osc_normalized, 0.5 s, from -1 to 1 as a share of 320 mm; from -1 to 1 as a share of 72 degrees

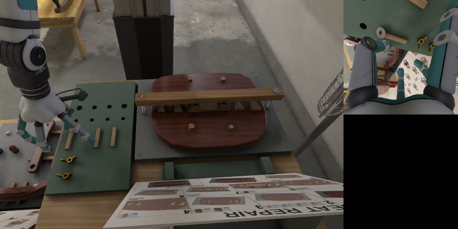R 611 -243 916, 18 -11 -98, 83 -52 21, 72, tips 0 -44 147, 111 -36 131, 26 36 147, -26 36 147, -113 -36 129. Base. Camera 958 70 1435, -61 4 -79, 6 100 1

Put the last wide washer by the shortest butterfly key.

[0.001, -0.006, -0.039, 0.000, 0.000, 0.000, 0.09, 0.000, 0.000, 0.000, 0.000, 0.000, 0.000, 0.000, 0.000, 0.000, 0.000, 0.000, 0.000, 0.000, 0.000, 0.000, 0.000, 0.000, 0.000]
